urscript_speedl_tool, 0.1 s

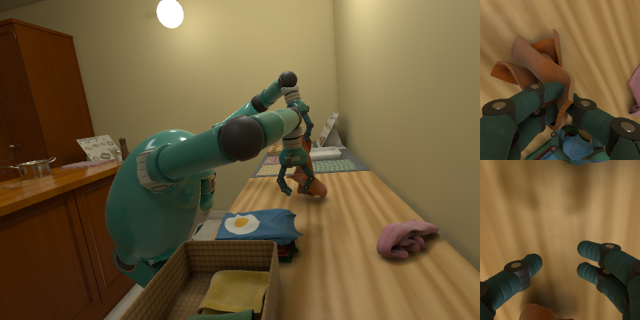R 153 276 821, 2 100 9, -95 -1 31, 32, tips 0 -25 146, 12 24 146, -12 24 147. L 232 133 988, 14 96 -24, 63 -28 -73, 0, tips 0 9 146, 12 -4 147, -12 -3 147. Base. Camera 1156, -2 18 98, 99 12 0

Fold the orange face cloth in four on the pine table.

speedl(in_tool([0.000, 0.000, 0.000, 0.00, 0.00, 0.00]), a=5) # right
rq_move(189) # right
set_thumb([0.000, 0.000, 0.000]) # right
set_index([0.000, 0.000, 0.000]) # right
set_middle([0.000, 0.000, 0.000]) # right
speedl(in_tool([-0.014, 0.038, -0.041, 0.16, -0.02, -0.39]), a=5) # left
rq_move(255) # left
set_thumb([0.000, 0.000, 0.000]) # left
set_index([0.000, 0.000, 0.000]) # left
set_middle([0.000, 0.000, 0.000]) # left
set_base([0.000, 0.000, 0.00])
